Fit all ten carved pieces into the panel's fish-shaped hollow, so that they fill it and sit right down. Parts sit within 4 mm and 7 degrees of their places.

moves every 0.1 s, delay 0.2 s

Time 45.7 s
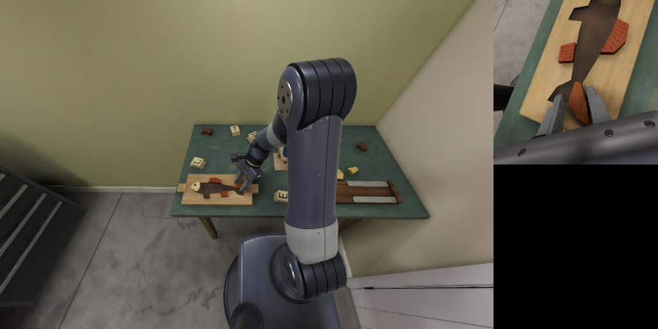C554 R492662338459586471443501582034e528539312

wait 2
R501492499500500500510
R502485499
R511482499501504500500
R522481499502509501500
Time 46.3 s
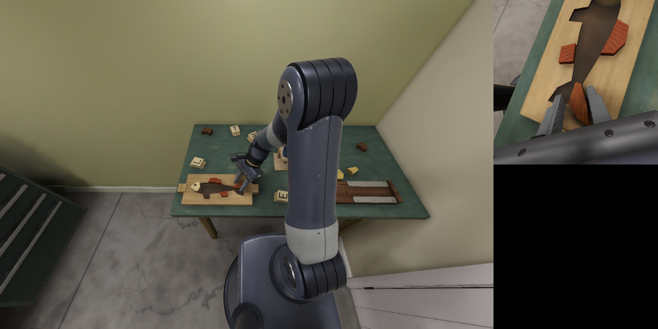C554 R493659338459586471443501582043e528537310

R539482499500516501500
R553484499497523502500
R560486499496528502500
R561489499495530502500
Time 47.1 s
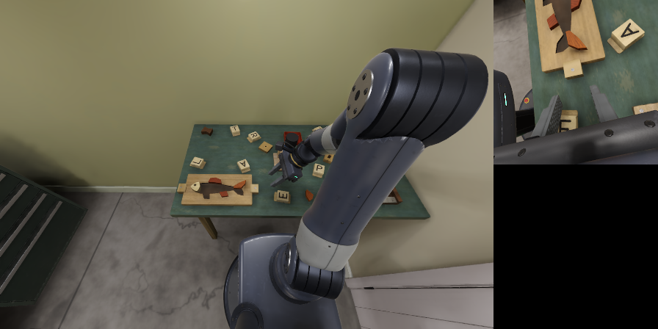C554 R531647339444583498503504600044e551529293

R557502526500520502500
R551505535501514501500
R543509545502509501500
R535511551503506500500
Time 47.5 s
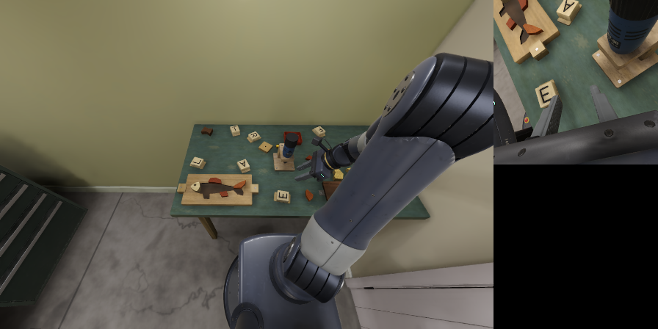C554 R557647348443580516536507593044e564533297

R529513554504503500500
R524514553504501499500
R518512542504500499500
R512509528503500499500
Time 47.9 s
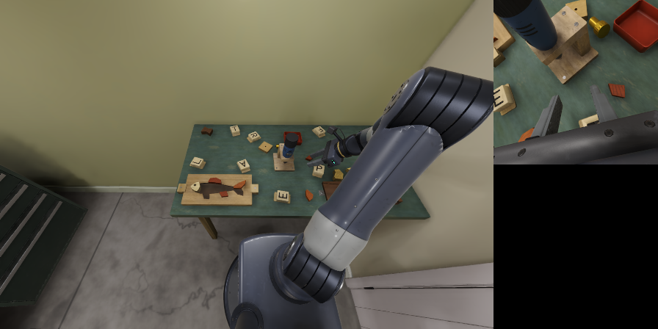C554 R571652370444579524543504590044e573545311

R507505514
hold
hold
hold
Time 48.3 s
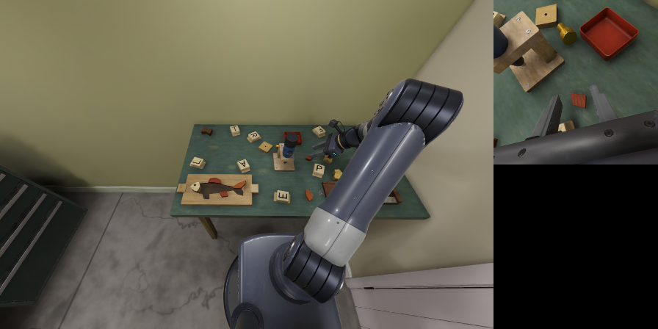C554 R576655380444579526543501590044e575549315

hold
hold
hold
R499499499
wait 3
R496505501
R493511502
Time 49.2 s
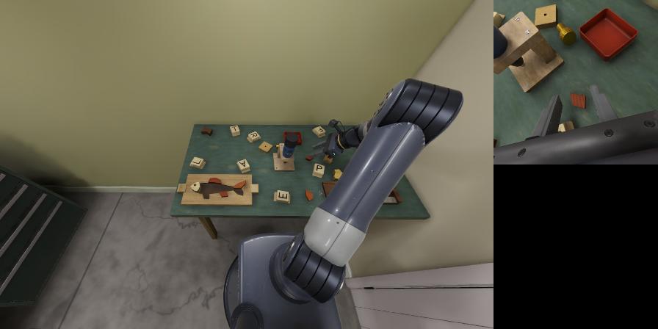C554 R576655380445579526543500590044e575549315

R493516501
R496518501
R498515500
R499510499
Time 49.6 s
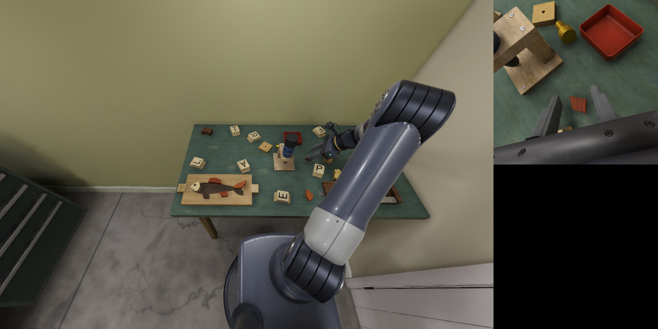C554 R574661381445579526543500590044e576552318

R499504499
hold
hold
R500500499501500500467
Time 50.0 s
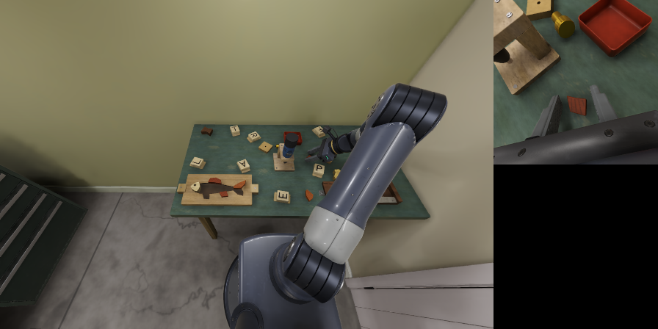C554 R573664381445579526543500590044e576554320

hold
hold
hold
R500499500
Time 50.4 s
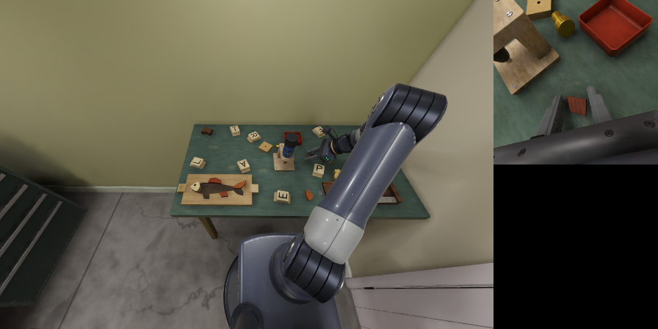C554 R573665381445579527543500590027e577554320

hold
R500499499
hold
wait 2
R500492500
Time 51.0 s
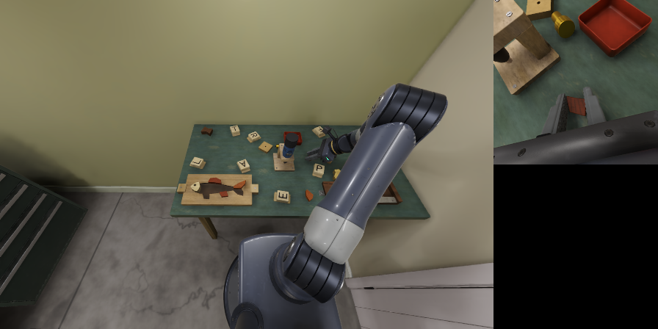C554 R573664381445579527543500590026e577554320

R499484498
R497474492501502499500
R494467483501506498500
R488465470499513498500
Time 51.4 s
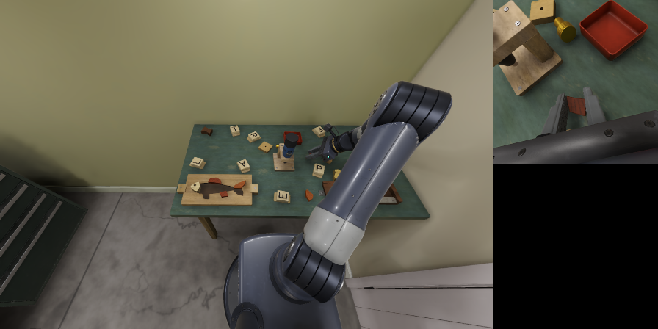C554 R573658380445579528544499590026e574549316

R483467460497520499500
R477472455497525500500
R471478456497525500500
R462484460497521499500
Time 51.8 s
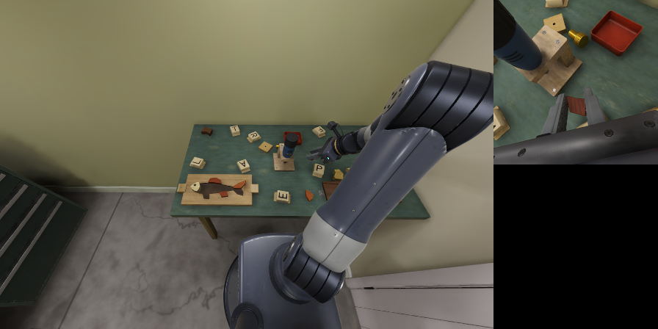C554 R566644364457581540568500574026e562532296

R455490468498516499500
R448498480499511500500
R442503489498507501500
R440507497498505501500
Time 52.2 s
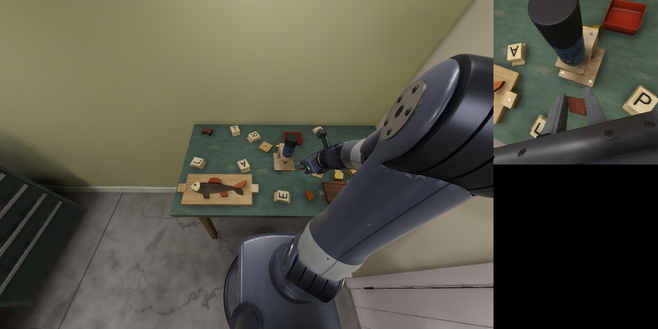C554 R547640350470583548585500553026e545524276

R439510502499503501500
R439512505499502501500
R440513505499503501500
R439513503500504501500
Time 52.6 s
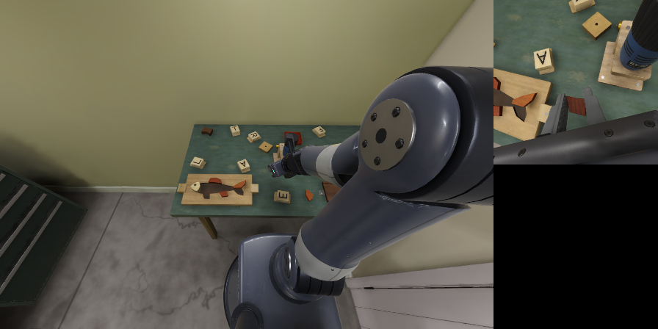C554 R521644350473584547588502548026e539524276

R438512500501504501500
R438510495502504501500
R440509489502504501500
R442508481503504502500
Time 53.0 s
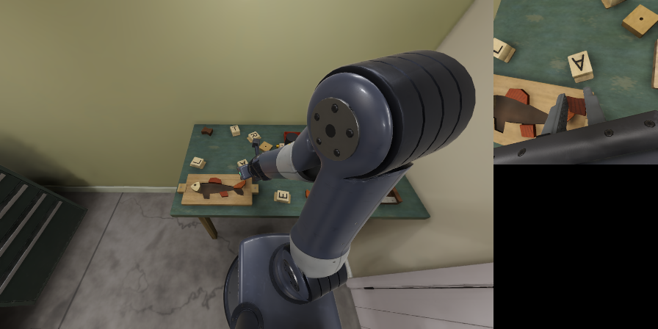C554 R495650349476583550591501541026e528527285

R444507475505504503500
R448508469505502502500
R453510467503499501500
R466513474501497500500
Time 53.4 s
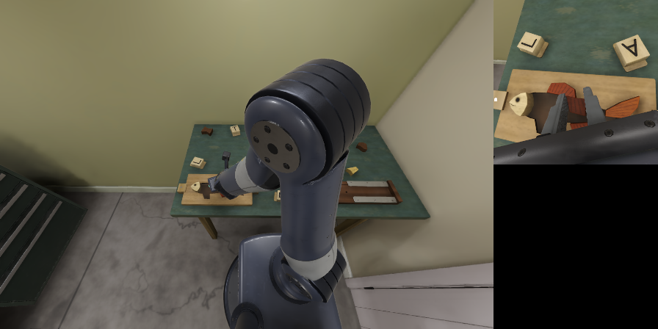C554 R471653338478579557593501536026e512530284

R479513484499496499500
R491508493
R498502498
hold
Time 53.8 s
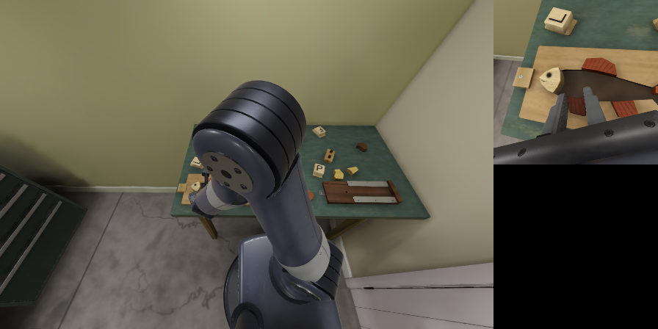C554 R460658330476579556592500540026e502534283

hold
hold
hold
R502500500
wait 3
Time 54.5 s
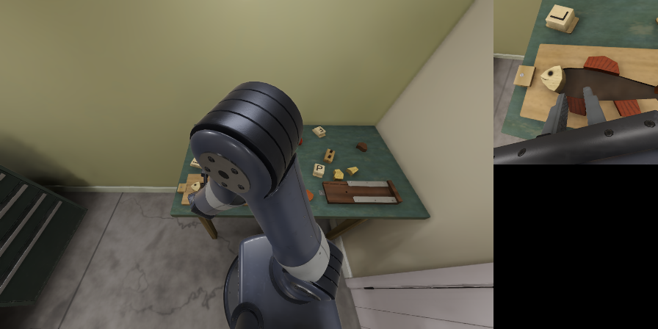C554 R460659330476579556592500540026e502534283

R501500501
R499501502
R499502502
R500503501
R501504500
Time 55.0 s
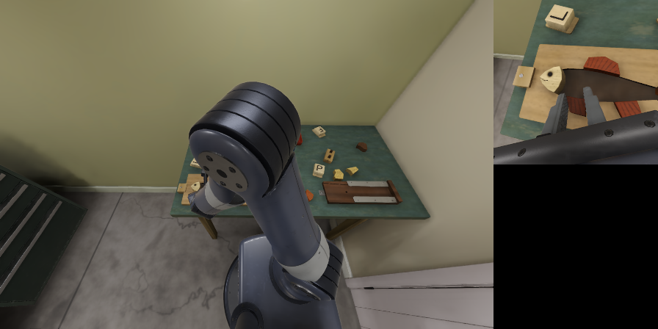C554 R460659331476579556592500540026e501534284

R501504500
R501504499
R502504498
R502503498
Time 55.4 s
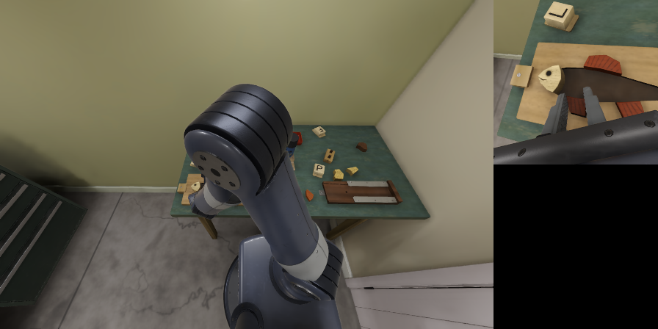C554 R460661331476579556592500540026e500535285

hold
hold
R501501500500500500510
hold
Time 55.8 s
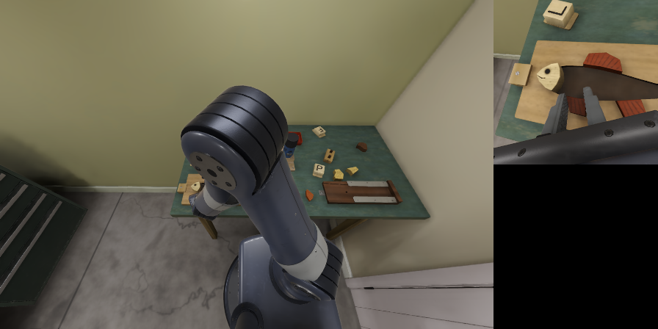C554 R460662331476579556592500540026e499536285

hold
R499501499
hold
hold
R499494499499499500525
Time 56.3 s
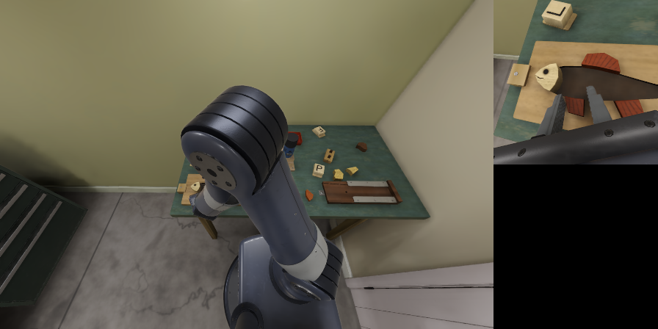C554 R460662331476579557592500539035e499536285

R500487499
R508484500500501501500
R518486502501504500500
R536489504499507497500
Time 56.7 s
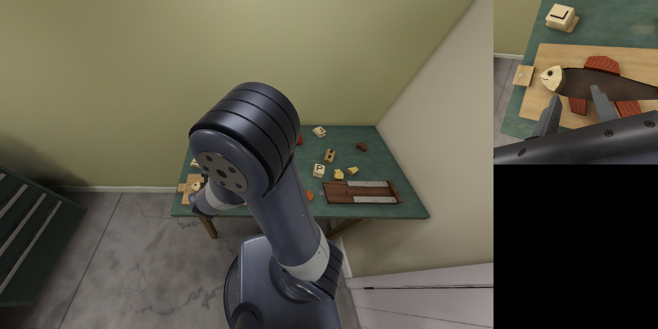C554 R461658331476579556592500540054e504533283

R553493506497511494500
R562495507495515493500
R564496507494517492500
R566496507492519494500
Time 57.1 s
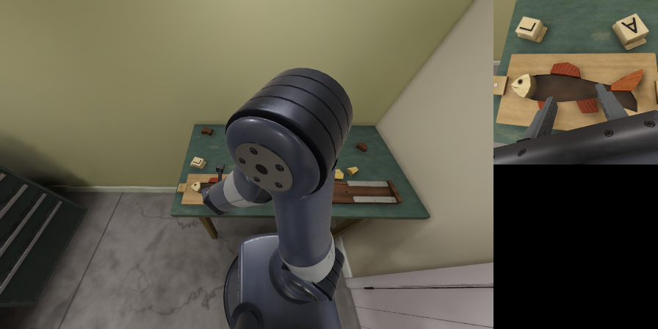C554 R481654333490582556597495525060e515528281

R566496507491521496500
R566497506490523498500
R567498504489525501500
R566499502490527503500
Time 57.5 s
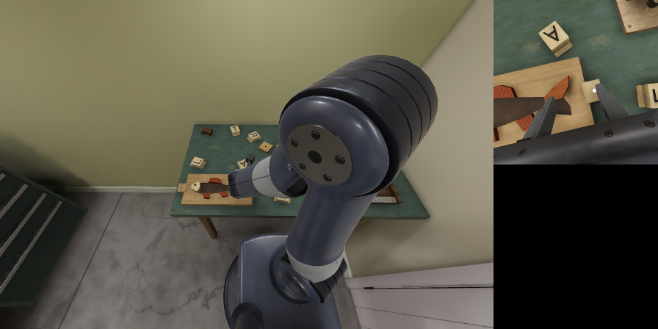C554 R510653336511589544599490495060e527526279

R566499499491528505500
R565500495492528507500
R565501492493529509500
R563504489494529510500
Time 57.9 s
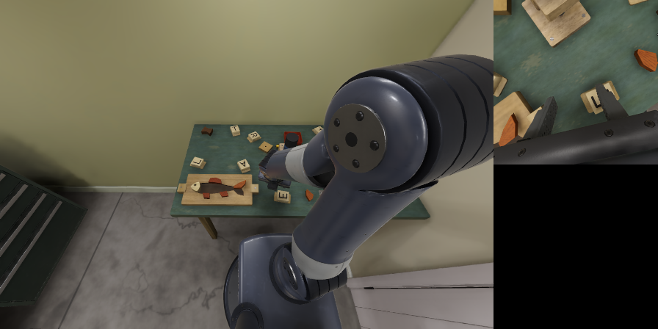C554 R538652336517596524590495457060e537525279

R559506488495528509500
R547508490496522506500
R532509493497514503500
R517506497498507501500
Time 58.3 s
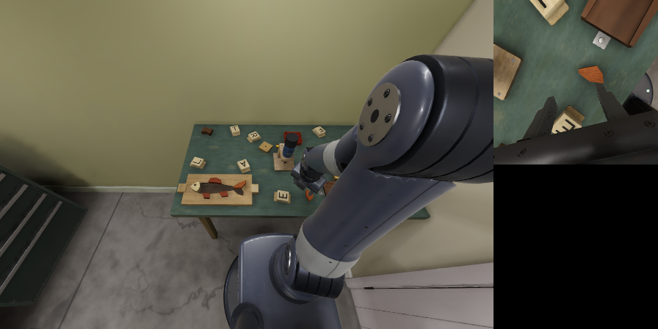C554 R561655331510599511567501426060e544525282

hold
hold
R500500499500500499500
hold
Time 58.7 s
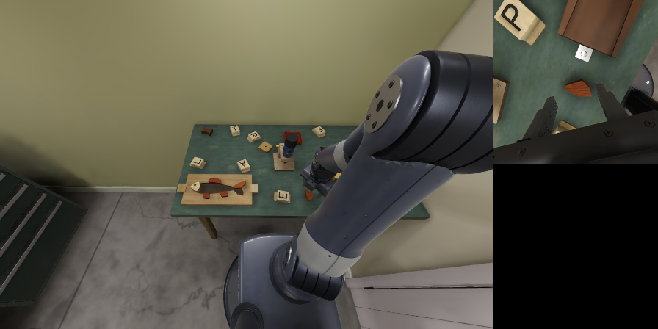C554 R565656331510599509562501422060e547526284

hold
R501505500
R502511500
R502517500
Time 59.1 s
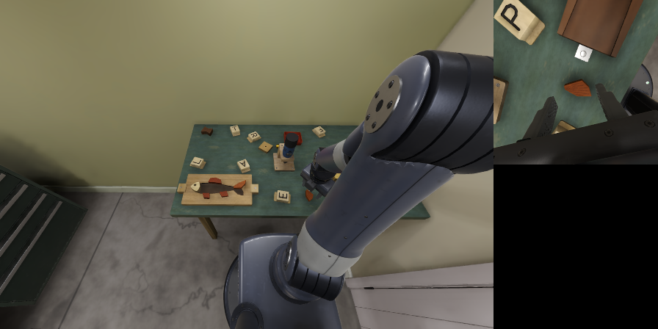C554 R565657331510599509562500422060e547526285

R501519500
R500515500500500499500
R500510500
hold
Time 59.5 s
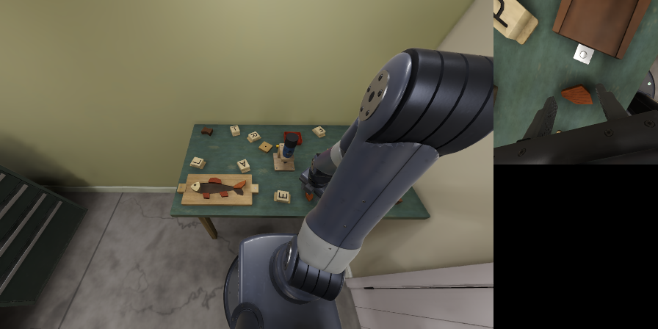C554 R566665331511599508562500422060e549529294

hold
hold
R501500499500500500467
hold
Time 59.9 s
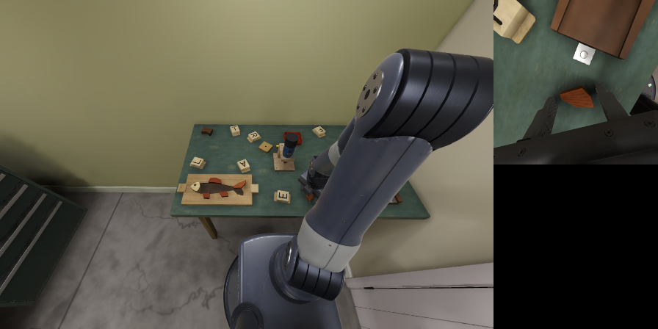C554 R566666331511599509562500422060e550530295

R500500500
hold
hold
hold
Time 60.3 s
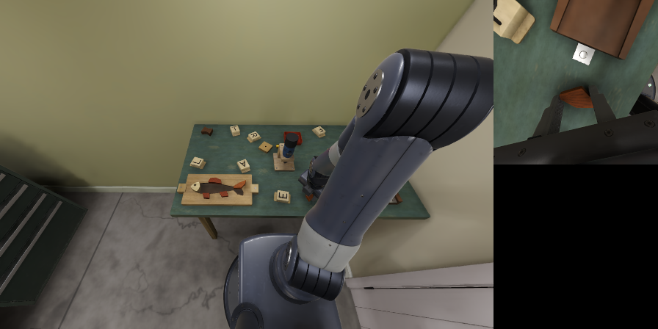C554 R566666331511599509562500422040e550530295

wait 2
R500492499
R499484500501499500500
R493477503504496499500
R484474506506493498500
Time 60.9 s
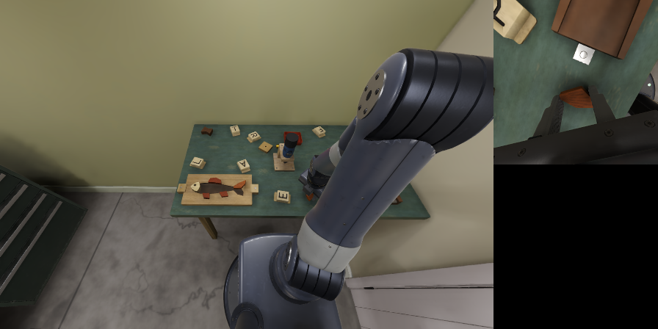C554 R566663331511599509563500422040e549528291

R468472509507488499500
R454474512507483499500
R446482510505479500500
R442492506501478501500
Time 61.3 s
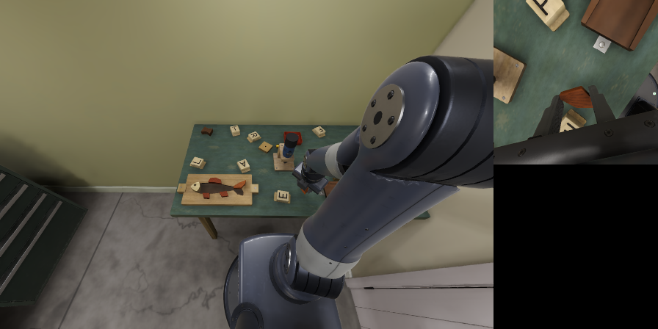C554 R553651335511597521576506435040e541524276

R439501503497477501500
R438507500495477501500
R440510498495478500500
R441511496495479499500
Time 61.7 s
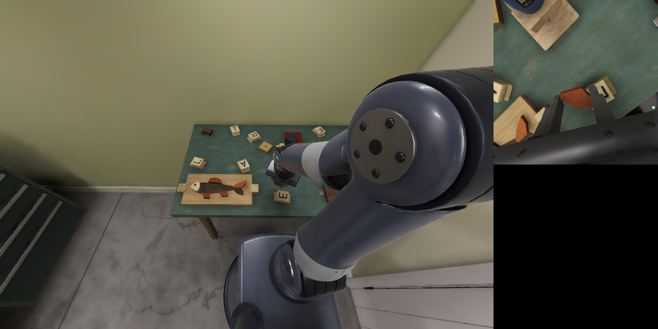C554 R527650336504598521593504464040e536524276

R441512495495481499500
R444512496496483500500
R456511497497486500500
R471509498498491500500
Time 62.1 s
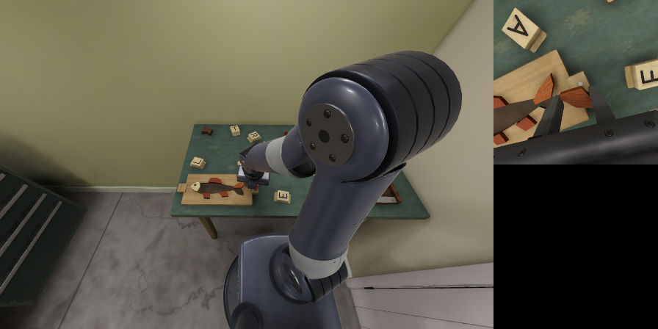C554 R502655334501599516600500492040e526527285

R486506499499496500500
hold
hold
hold
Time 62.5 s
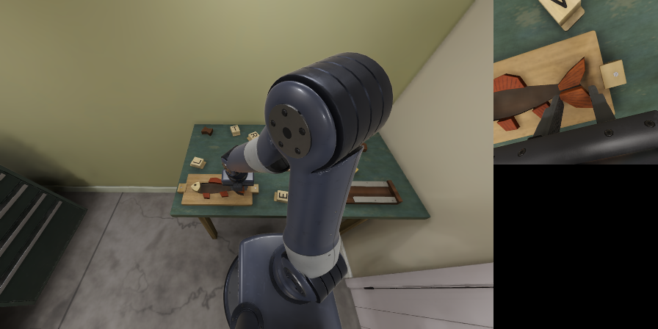C554 R494657334500599514600500500040e521529288

R500500500
R498501499
R498502498
R499503499
R500504500
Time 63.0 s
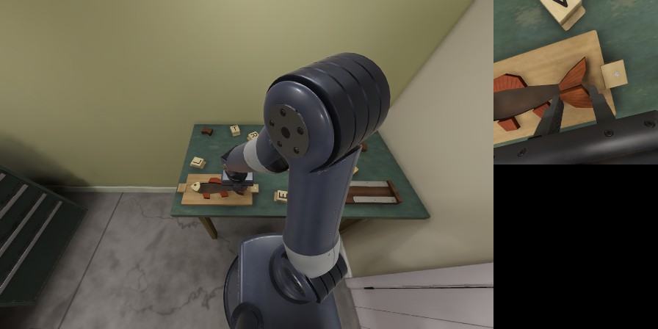C554 R493658333500599514600500500040e521529289

R501505501
R501505501
R501504501
R501504500
